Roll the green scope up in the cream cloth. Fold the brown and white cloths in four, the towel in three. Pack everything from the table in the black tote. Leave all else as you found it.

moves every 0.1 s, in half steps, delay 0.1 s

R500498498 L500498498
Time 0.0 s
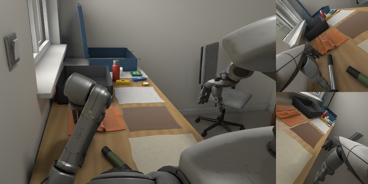C521 R581593461500600500469500595104t509490633i525612635m507613635r489613631e670571426 L459611439500600500531500405104t509510633i525388635m506387635r489387631e453629362

R500494498 L500494498
R500482498e498486502 L500484498e500484500
R498466498e498470502 L500468498e500468498
R498452496e498456502 L498452496e500454500
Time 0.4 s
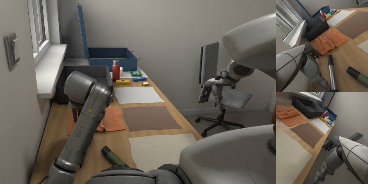C521 R581591461500600500469500595104t509490633i525612635m507613635r489613631e670570426 L459609439500600500531500405104t509510633i525388635m506387635r489387631e452628363

R500444496e496452504 L498444496e499450506
R500444498e496454504 L500444498e499450508
R500450498e496458504 L500452498e500454504
R500458498e498462502 L500458498e500458500
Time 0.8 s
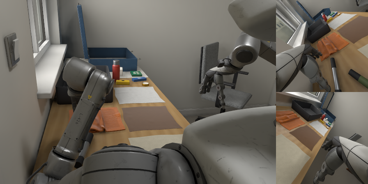C521 R581580461500600500469500595104t509490633i525612635m507613635r489613631e670560426 L459598439500600500531500405104t509510633i525388635m506387635r489387631e452618364

R500460498e498462502 L500460498e500460498
R498456498e498460502 L500456498e500458500
R498456496e498458502 L498454498e500456500
R500456496e498460502 L498456498e500456500
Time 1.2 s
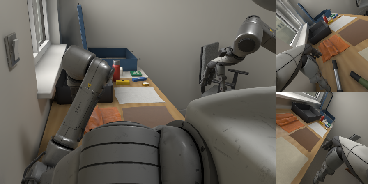C521 R581571461500600500469500595104t509490633i525612635m507613635r489613631e670551426 L459590439500600500531500405104t509510633i525388635m506387635r489387631e452609363

R500464498e500464500 L500464498e502462496
R500476498e500476500 L500478498e503474492
hold
R498498498
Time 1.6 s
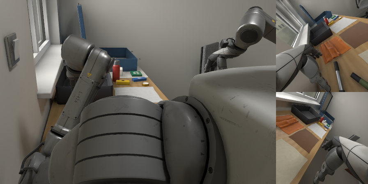C521 R581565461500600500469500595104t509490633i525612635m507613635r489613631e670544426 L459584439500600500531500405104t509510633i525388635m506387635r489387631e453601363

hold
hold
hold
B500499501
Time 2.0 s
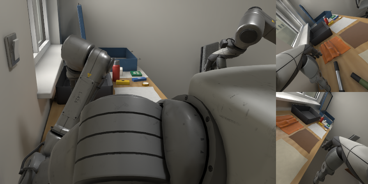C521 R580566461500600500469500595104t509490633i525612635m507613635r489613631e670544426 L459584439500600500531500405104t509510633i525388635m506387635r489387631e453601362

B499496504
B499491508
B498485513
B497480518
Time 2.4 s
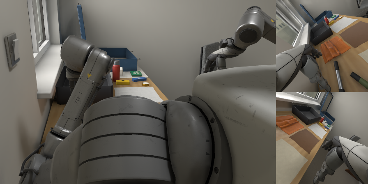C521 R580565462500600500467500595104t509490633i525612635m507613635r489613631e670544427 L459584438500600500532500405104t509510633i525388635m506387635r489387631e454601361

B496475522
B496470526
B496465530
B496461535
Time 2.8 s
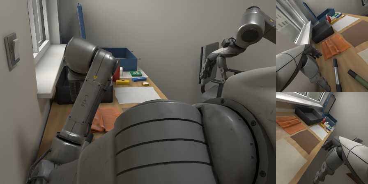C521 R581565464500600500461500592104t509490633i525612635m507613635r489613631e673544435 L462584432500600500539500408104t509510633i525388635m506387635r489387631e460601356

B495456539
B495452543
B494448546
B494444549
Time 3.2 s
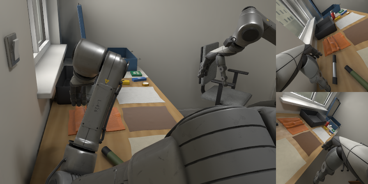C521 R581565469500600500451500587104t509490633i525612635m507613635r489613631e675544450 L466584424500600500549500413104t509510633i525388635m506387635r489387631e473601348

B494440552
B494437556
B493435558
B493432561
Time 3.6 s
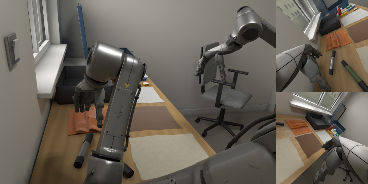C521 R580565476500600500438500579104t509490633i525612635m507613635r489613631e677544470 L474584413500600500562500421104t509510633i525388635m506387635r489387631e491601340

B493429563
B493426565
B493425566
B494424567
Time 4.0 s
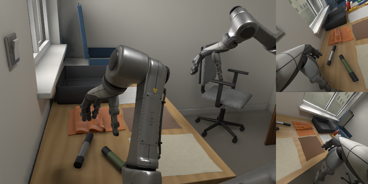C521 R578565483500600500425500566104t509490633i525612635m507613635r489613631e674544495 L485584402500600500575500434104t509510633i525388635m506387635r489387631e515601333

B494423568
B493422569
B493421570
B493421570
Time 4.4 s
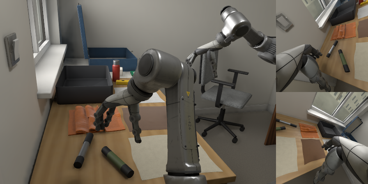C521 R574566490500600500413500550104t509490633i525612635m507613635r489613631e666544520 L499584393500600500587500450104t509510633i525388635m506387635r489387631e542601331

B493421569
B493423568
B493423568
B493425567
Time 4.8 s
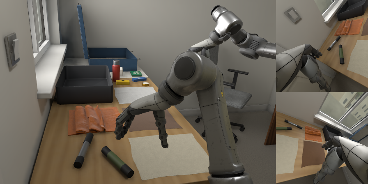C521 R570565497500600500405500532104t509490633i525612635m507613635r489613631e653544545 L515584386500600500595500468104t509510633i525388635m506387635r489387631e569601335

B493426566
B494428564
B494430561
B493433559
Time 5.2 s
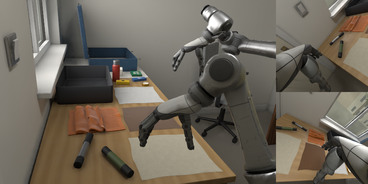C521 R564565502500600500401500513104t509490633i525612635m507613635r489613631e636544565 L530584383500600500599500487104t509510633i525388635m506387635r489387631e594601342

B493436557
B494440554
B494443551
B494447547
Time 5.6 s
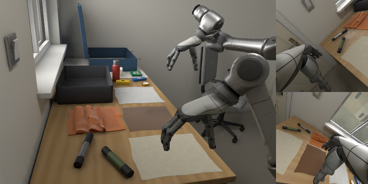C521 R558565505500600500400500497104t509490633i525612635m507613635r489613631e619544579 L544584383500600500600500503104t509510633i525388635m506387635r489387631e614601353

B494450544
B495454540
B495459536
B496464532
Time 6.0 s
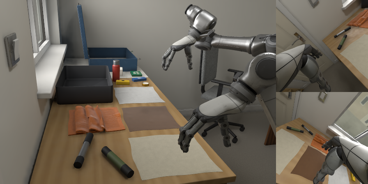C521 R553565508500600500401500485104t509490633i525612635m507613635r489613631e604544589 L555584384500600500599500515104t509510633i525388635m506387635r489387631e628601364

B496468529
B497472524
B497478519
B498483515
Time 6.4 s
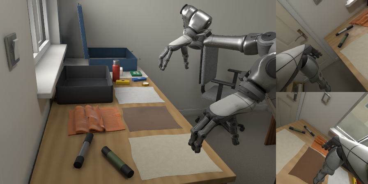C521 R550565508500600500403500477104t509490633i525612635m507613635r489613631e594544594 L561584385500600500597500523104t509510633i525388635m506387635r489387631e637601372

B498488511
B499493506
hold
hold
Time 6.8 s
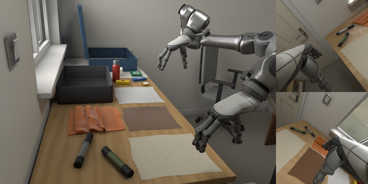C521 R549566509500600500403500475104t509490633i525612635m507613635r489613631e589544596 L563584386500600500597500525104t509510633i525388635m506387635r489387631e640601375

hold
R502498498
R505500492496500498500
R508506481488500495500
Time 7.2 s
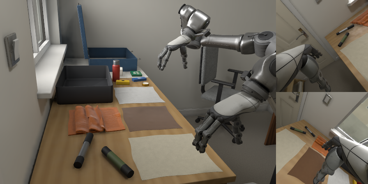C521 R549565508500600500403500475104t509490633i525612635m507613635r489613631e589544596 L563584386500600500597500525104t509510633i525388635m506387635r489387631e640601375

R510510463481500492500e495516491
R516514445471500485500e493518487
R521516432464500480500e493526487
R526516418454502473500e493536485
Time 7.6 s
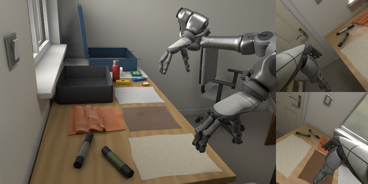C521 R551568499509598484403505474104t509490633i525612635m507613635r489613631e588546594 L563584386500600500597500525104t509510633i525388635m506387635r489387631e640601375

R529510408445506466500e494544481
R532502399438510458500e494548479
R533490393431514451500e496552480
R529476392424518440500e498560476
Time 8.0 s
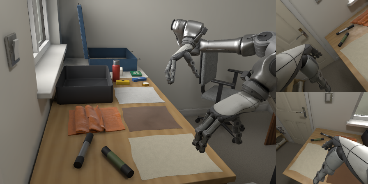C521 R558569478530580448405520474104t509490633i525612635m507613635r489613631e587554591 L563584386500600500597500525104t509510633i525388635m506387635r489387631e640601375

R518464397419524430500e501570472
R503450408416528419500e503574468
R480438422413534409500e506574464
R454428441412538399500e508572463
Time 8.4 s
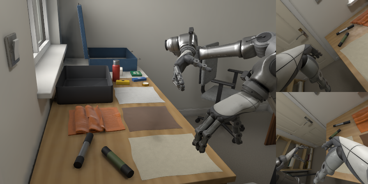C521 R561558456544519412419551470104t509490633i525612635m507613635r489613631e587566585 L563584386500600500597500525104t509510633i525388635m506387635r489387631e639601375

R424426460409540388500e506568456
R393430483407540384500e505564452
R365442505406542378500e500554444
R347458521404542374500
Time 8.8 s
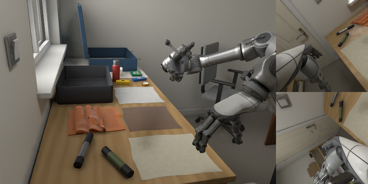C521 R541540450501441419461574445104t509490633i525612635m506613635r489613631e588579577 L563584386500600500597500525104t509510633i525388635m506387635r489387631e640601375

R338482534402540372500
R339514542400540373500
R349548543400540375500e482514424
R368584537402542376500e480506420
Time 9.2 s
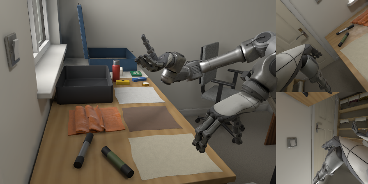C521 R504539459425439477496540408104t509490633i525612635m506613635r489613631e586585565 L563584386500600500597500525104t509510633i525388635m506387635r489387631e640601375

R393614525404546378500e478496417
R423636508409548380500e476486415
R457638486419546387500e476478417
R487624467432540397500e476470421
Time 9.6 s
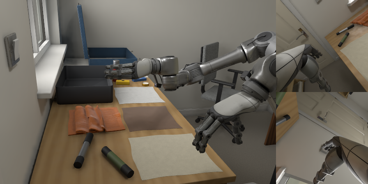C521 R482567464404519522475484405104t509490633i525612635m506613635r489613631e582585549 L563584386500600500597500525104t509510633i525388635m506387635r489387631e640601375

R509602451443532410500e479466428
R522578442452526421500e481462432
R530556437459520430500e484460438
R537540435466516438500e487462444
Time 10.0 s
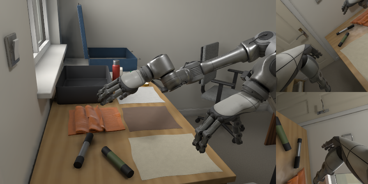C521 R486591452446582519439477424104t509490633i525612635m506613635r489613631e577577532 L563584386500600500597500525104t509510633i525388635m506387635r489387631e640601375

R540528440471512447500e489464453
R542520444475510451500e490466457
R539510450478510458500e494470461
R537504455482508464500e495474465
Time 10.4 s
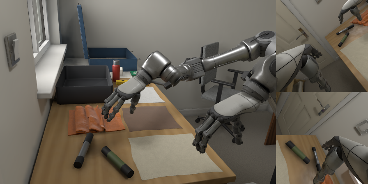C521 R495597441476597507428487432104t509490633i525612635m506613635r489613631e575572526 L563584386500600500597500525104t509510633i525388635m506387635r489387631e640601375

R532502465487506473500e497478472
R525500474490504479500e498482478
R520498482491502485500e498488482
R513498491495502491500
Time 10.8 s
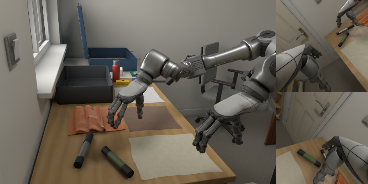C521 R501598433495600499423495436104t509490633i525612635m506613635r489613631e575567521 L563584386500600500597500525104t509510633i525388635m506387635r489387631e640601375

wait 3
R502498502
hold
R504496502
hold
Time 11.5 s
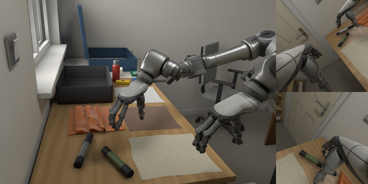C521 R502598432497600498423496437104t509490633i525612635m506613635r489613631e575567520 L563584386500600500597500525104t509510633i525388635m506387635r489387631e640601375

R504496504
hold
hold
R502500502
R502508502e501506492 L502508502e498510500
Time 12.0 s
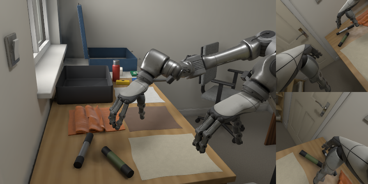C521 R502597433497600498423496437104t509490633i525612635m506613635r489613631e575567520 L563584386500600500597500525104t509510633i525388635m506387635r489387631e640601375

R502524502e499522494 L502526502e498526500
R502540502e501538494 L502540502e500542500
R502542502e501542492 L502542500e498544500
R502534500e501536492 L502534502e496536500
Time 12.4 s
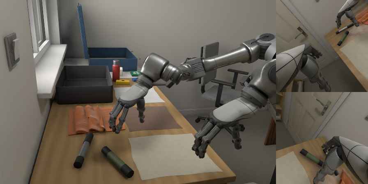C521 R502603433497600498423496437104t509490633i525612635m506613635r489613631e575572520 L563589386500600500597500525104t509510633i525388635m506387635r489387631e640606375

R504518502e501520494 L502518502e496522500
hold
hold
hold
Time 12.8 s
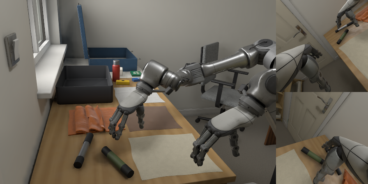C521 R502607433497600498423496437104t509490633i525612635m506613635r489613631e574577520 L563594386500600500597500525104t509510633i525388635m506387635r489387631e639611375

L502500502
Rt500501500i500499500m500499500r500499500
R500500500t500502500r500498500
R496502498t500510502i500495501m500496500r500498500
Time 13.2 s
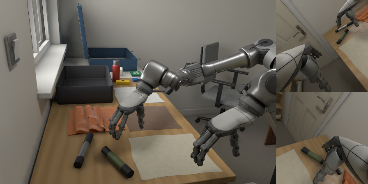C521 R502607433497600498423496437104t509490633i525612635m506613635r489613631e575577520 L563594386500600500597500525104t509510633i525388635m506387635r489387631e640611375

R494502495t500501500i500499500m500498500
R495504493t500499500i500499500
R494504495500500500500t500500499i500497500m500497500r500496500
R494504495t500503501i500498501m500499500r500495500
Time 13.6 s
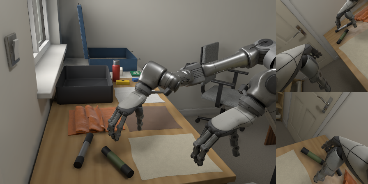C521 R501609431497600498423496437099t509494634i525609635m506610635r489611631e575576518 L563594386500600500597500525104t509510633i525388635m506387635r489387631e640611375

R494502495t500515502i500492501m500496500
R496504496t500501500i500499500m500498500
R494504495t499507500i500497500m500497500
R494504495t499493498i500503499m500499500
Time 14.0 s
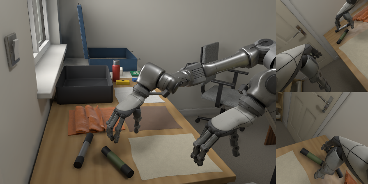C521 R500610430497600498423497436086t511503635i525602636m506606635r489606631e575575516 L563594386500600500597500525104t509510633i525388635m506387635r489387631e640611375

R494504495t499496499m500498500r500498500
R496506496t500499499i500498499m500495500r500495500
R496506496t501503500i500496500
R496506496t500504500i500498500m500499500
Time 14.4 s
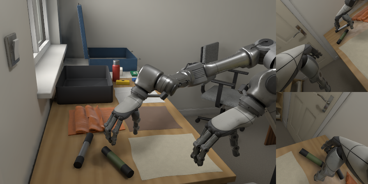C521 R498611429497600498423497436089t510498634i525604635m506603635r489604631e575575513 L563594386500600500597500525104t509510633i525388635m506387635r489387631e640611375

R496506498t500515501i500492501m500496500
R496506498t500502500i500499500m500499500
R496504498500500500500t499497499
R496504496t499495499i500503499m500499500
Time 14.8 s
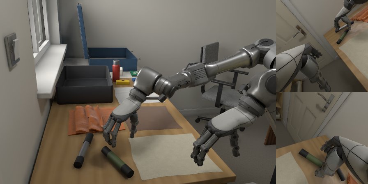C521 R497613427497600498423497436073t512509635i525597636m506599635r489601631e576574511 L563594386500600500597500525104t509510633i525388635m506387635r489387631e640611375

R496506496t500502500i500497500m500496500r500496500
R496508498i500495500m500495500r500495500
R496508500t500505500i500497500m500499500r500495500
R498508500t501516499i500492500m500496499
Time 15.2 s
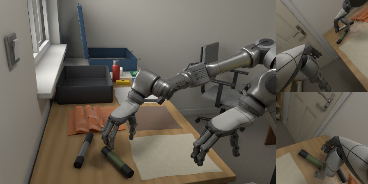C521 R495615426498600498423497436074t511506634i525597636m506596635r489598631e577573508 L563594386500600500597500525104t509510633i525388635m506387635r489387631e640611375

R498508498t500499500i500499500m500499500
R498506496t499496500
R498506498
R498506500t500502500i500497500m500497500r500498500
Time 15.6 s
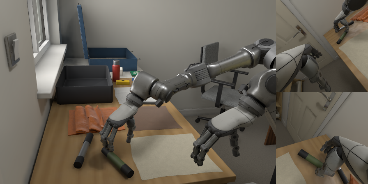C521 R494617425498600498423497436068t512510634i525594635m506594635r489596631e577573505 L563594386500600500597500525104t509510633i525388635m506387635r489387631e640611375

R500508500t500502500i500499500m500499500r500495500
R500508500t501514499i500493500m500496500r500496500
R502510500t500501500i500498500m500498500r500499500
R502510500r500499500
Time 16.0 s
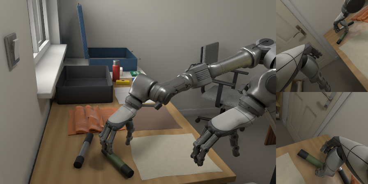C521 R493619425497600498423497436063t512513634i525591635m506592635r489591631e578573503 L563594386500600500597500525104t509510633i525388635m506387635r489387631e640611375

R502510502t499495500
R500508502
R502508502t500501500i500499500m500499500r500499500
R502510502t500503500r500498500
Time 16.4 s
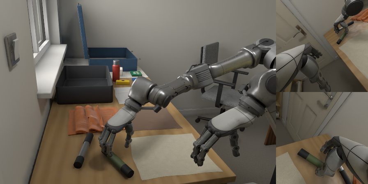C521 R493621424497600498423497436063t512512634i525590635m506591635r489591631e579573501 L563594386500600500597500525104t509510633i525388635m506387635r489387631e640611375

R502510502t500509500i500495500m500498500
R502508500t500501500i500499500m501500500
R504508502m500499500
R504510502m500499500
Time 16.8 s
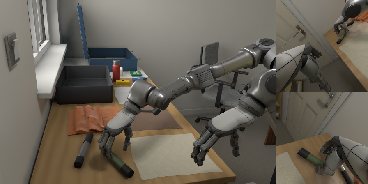C521 R492624424497600498423497436055t513517634i525587636m506589635r489589631e580573499 L563594386500600500597500525104t509510633i525388635m506387635r489387631e640611375

R504510504
R504510502t500499500
R504510502t500501500i500499500m500499500r500499500
R504510502
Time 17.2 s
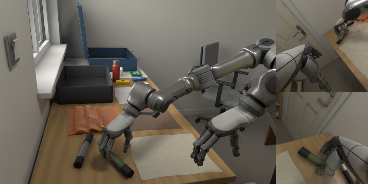C521 R492627423497600498423497436059t513514634i525588635m506589635r489589631e581574497 L563594386500600500597500525104t509510633i525388635m506387635r489387631e640611375

R504508502m500499500
R504508504
R506508505
R506508505i500499500m500499500r500499500
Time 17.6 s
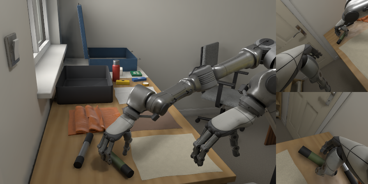C521 R492629423497600498423497436057t513515634i525587635m506588635r489588631e581573496 L563594386500600500597500525104t509510633i525388635m506387635r489387631e640611375

R506508505
R506508503
hold
R508500505
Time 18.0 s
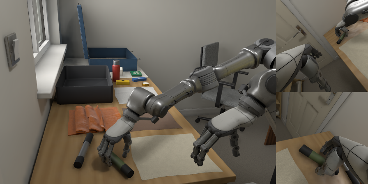C521 R492631423497600498423497436056t513515634i525587635m506587635r489587631e582574494 L563594386500600500597500525104t509510633i525388635m506387635r489387631e640611375

hold
hold
hold
hold
